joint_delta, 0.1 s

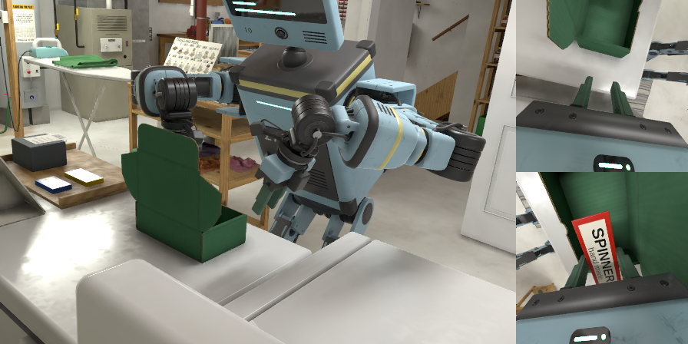R joints 122 9 -83 78 92 -98 -22, 535 -1 111, -1 0 -100, 100 2 -1, 49. L joints 119 56 -78 96 111 -85 -47, 529 256 142, 0 -43 -90, -100 -3 1, 34. Torso joints 384. Base. Camera 1234 807 517, -73 -60 -33, -65 76 7

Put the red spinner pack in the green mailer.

R488429490435484519504490 L498499499500499502499500 T502
